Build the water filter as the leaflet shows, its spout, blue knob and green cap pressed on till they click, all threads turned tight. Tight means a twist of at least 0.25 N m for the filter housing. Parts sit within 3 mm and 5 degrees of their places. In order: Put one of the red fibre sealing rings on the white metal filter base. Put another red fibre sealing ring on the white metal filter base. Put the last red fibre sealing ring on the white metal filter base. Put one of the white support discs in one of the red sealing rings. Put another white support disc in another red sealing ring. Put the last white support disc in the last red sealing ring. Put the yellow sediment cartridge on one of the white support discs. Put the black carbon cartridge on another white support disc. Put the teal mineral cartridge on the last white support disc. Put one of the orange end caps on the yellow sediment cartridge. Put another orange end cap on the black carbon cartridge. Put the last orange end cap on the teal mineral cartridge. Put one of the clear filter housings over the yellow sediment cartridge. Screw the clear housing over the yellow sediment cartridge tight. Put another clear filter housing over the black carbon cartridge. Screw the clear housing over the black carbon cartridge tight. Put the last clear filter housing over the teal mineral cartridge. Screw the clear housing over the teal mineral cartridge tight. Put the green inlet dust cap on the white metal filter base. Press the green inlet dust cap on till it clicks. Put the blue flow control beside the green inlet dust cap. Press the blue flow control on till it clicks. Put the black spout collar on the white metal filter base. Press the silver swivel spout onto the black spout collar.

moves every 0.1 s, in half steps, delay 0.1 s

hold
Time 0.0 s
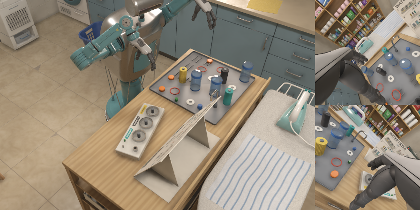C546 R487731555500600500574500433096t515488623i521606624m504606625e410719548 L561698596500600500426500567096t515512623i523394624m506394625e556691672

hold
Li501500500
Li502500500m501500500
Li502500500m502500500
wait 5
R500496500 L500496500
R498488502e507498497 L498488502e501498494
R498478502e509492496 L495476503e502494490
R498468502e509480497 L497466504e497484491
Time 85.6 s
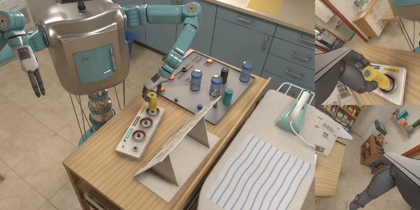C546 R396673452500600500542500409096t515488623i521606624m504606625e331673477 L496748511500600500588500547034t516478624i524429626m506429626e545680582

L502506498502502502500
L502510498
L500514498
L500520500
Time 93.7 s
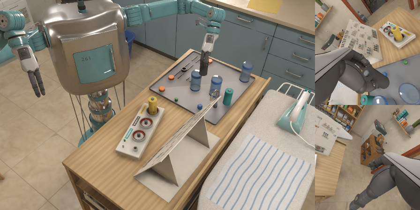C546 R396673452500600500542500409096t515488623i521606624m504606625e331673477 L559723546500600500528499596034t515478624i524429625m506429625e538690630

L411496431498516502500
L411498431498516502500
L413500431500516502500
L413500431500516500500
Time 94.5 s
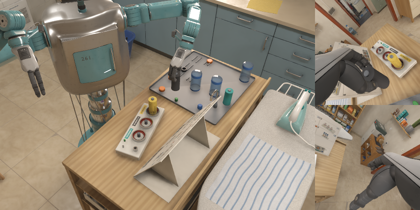C546 R396673452500600500542500409096t515488623i521606624m504606625e331673477 L522722517500600501549499587034t515478624i524429625m506429625e545681607

L412516433500516500500
L414524434498516500500e492482407
L420536437498514502500
L426548440500514502500
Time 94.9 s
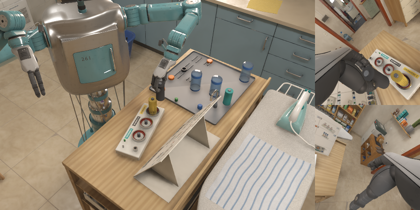C546 R396673452500600500542500409096t515488623i521606624m504606625e331673477 L503725503500600501559499581034t515478624i524429625m506429625e545677587

L438568450500516500500
L452584463498514500500
L473582479498512500500e491530462
L490566490498508500500e494522479
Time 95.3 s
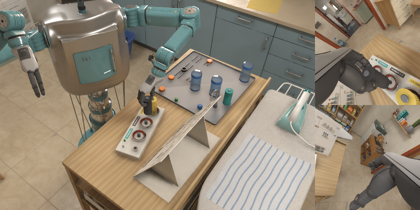C546 R395673452500600500542500409096t515488623i521606624m504606625e331673477 L489739492500600501567499574034t515478624i524429625m506429625e542680570

L498536498
L500512500500502500500
hold
hold
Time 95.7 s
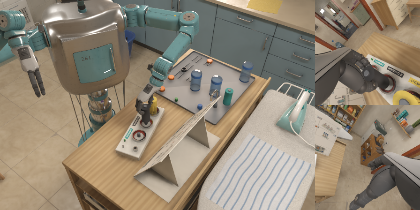C546 R396673452500600500542500409096t515488623i521606624m504606625e330673477 L488748491500600500570500572034t515478624i524429625m506429625e541683567

L500500500
L500502500500500502500
L502506500499500504500
L502508500
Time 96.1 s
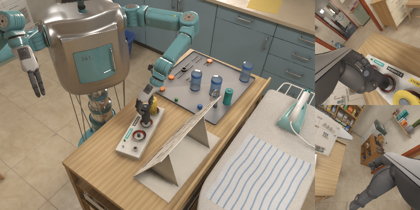C546 R395673452500600500542500409096t515488623i521606624m504606625e330673477 L488748491499600500570500571034t515478624i524429625m506429625e541683567

L500512500
L500516500
L500520500
L500522500
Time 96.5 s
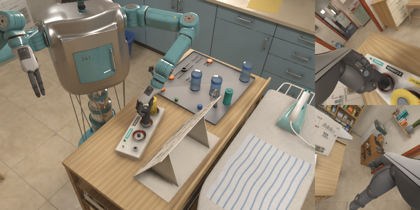C546 R395673452500600500542500409096t515488623i521606624m504606625e330673477 L488751491499600500570501571034t515478624i524429625m506429625e541685567

L500518500
L500514500
L500508500
L500504500
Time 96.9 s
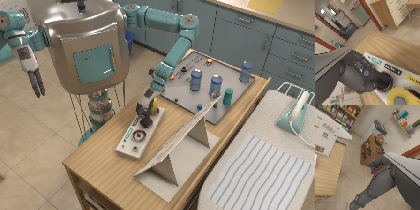C546 R396673452500600500542500409096t515488623i521606624m504606625e330673477 L488755491499600500570501571034t515478624i524429625m506429625e541687567

hold
Lt503479495
hold
hold
Lt501489498i499506499m500505499
